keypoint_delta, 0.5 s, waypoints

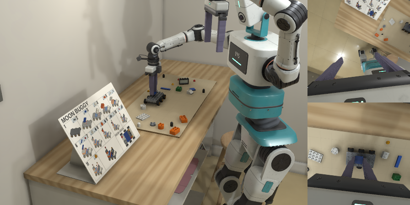R -2 850 1989, 0 100 0, 39 0 92, 31. L 229 393 1387, 0 100 0, -19 0 98, 128. Base. Camera 923, 0 42 91, 100 0 0

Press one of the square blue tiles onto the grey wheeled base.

R496502508504500507498500499 L500500500
